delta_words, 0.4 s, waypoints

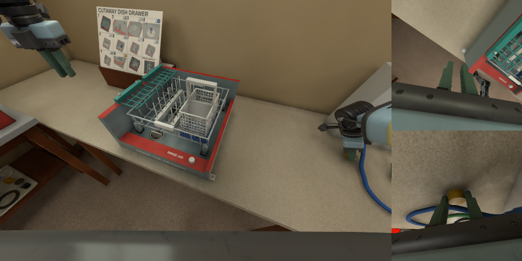R 653 484 276, 47 82 -32, 57 -1 82, 33. L -402 193 399, 0 100 -1, 100 0 2, 16. Base. Camera 502, 0 76 65, 100 0 0

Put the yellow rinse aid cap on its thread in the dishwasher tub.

R left 9 away 6 tipaway 0 open 17 L right 0 tipaway 0 B500500500
